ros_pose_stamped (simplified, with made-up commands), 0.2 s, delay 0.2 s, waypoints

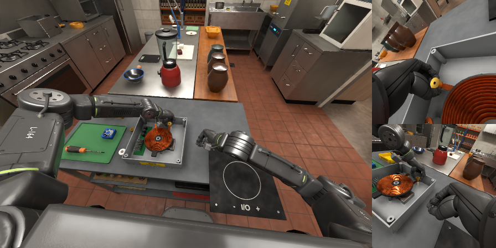R 399 -24 151, -6 43 -90, 99 16 1, 0, tips 13 36 102, 20 42 105, 4 41 105, -8 35 51, -18 34 46. L 566 149 58, -1 2 -100, -73 68 2, 16, tips 11 -25 104, 21 -54 105, 5 -53 104, -8 -33 49, -18 -34 44. Base. Head 6 52. Camera 129 7 625, 62 6 -78, 10 -99 0
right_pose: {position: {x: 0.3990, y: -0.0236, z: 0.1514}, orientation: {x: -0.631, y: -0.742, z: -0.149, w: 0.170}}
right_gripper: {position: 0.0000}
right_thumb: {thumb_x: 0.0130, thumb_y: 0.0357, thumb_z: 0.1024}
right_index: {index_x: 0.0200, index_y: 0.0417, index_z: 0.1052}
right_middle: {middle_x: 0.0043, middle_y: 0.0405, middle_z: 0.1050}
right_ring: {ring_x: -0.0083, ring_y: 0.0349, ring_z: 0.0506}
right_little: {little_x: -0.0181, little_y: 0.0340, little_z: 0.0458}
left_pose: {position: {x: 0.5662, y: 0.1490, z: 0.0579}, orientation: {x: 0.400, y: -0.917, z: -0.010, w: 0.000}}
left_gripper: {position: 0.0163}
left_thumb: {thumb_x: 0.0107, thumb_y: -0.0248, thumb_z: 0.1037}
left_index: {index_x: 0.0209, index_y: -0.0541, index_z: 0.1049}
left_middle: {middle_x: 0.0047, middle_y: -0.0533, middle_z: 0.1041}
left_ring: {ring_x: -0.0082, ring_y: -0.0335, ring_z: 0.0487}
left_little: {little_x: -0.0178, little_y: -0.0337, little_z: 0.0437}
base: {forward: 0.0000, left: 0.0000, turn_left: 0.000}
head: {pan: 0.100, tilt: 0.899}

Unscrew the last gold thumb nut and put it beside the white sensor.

right_pose: {position: {x: 0.3988, y: -0.0229, z: 0.1516}, orientation: {x: -0.631, y: -0.742, z: -0.148, w: 0.169}}
right_thumb: {thumb_x: 0.0138, thumb_y: 0.0368, thumb_z: 0.1019}
right_index: {index_x: 0.0198, index_y: 0.0397, index_z: 0.1042}
right_middle: {middle_x: 0.0041, middle_y: 0.0402, middle_z: 0.1040}
right_ring: {ring_x: -0.0089, ring_y: 0.0345, ring_z: 0.0496}
right_little: {little_x: -0.0177, little_y: 0.0337, little_z: 0.0458}
left_pose: {position: {x: 0.5669, y: 0.1483, z: 0.0589}, orientation: {x: 0.709, y: -0.705, z: -0.002, w: 0.003}}
left_gripper: {position: 0.0013}
left_thumb: {thumb_x: 0.0173, thumb_y: -0.0445, thumb_z: 0.0974}
left_index: {index_x: 0.0187, index_y: -0.0440, index_z: 0.1016}
left_middle: {middle_x: 0.0046, middle_y: -0.0446, middle_z: 0.1005}
left_ring: {ring_x: -0.0083, ring_y: -0.0336, ring_z: 0.0488}
left_little: {little_x: -0.0175, little_y: -0.0338, little_z: 0.0434}
base: {forward: -0.0005, left: 0.0000, turn_left: 0.000}
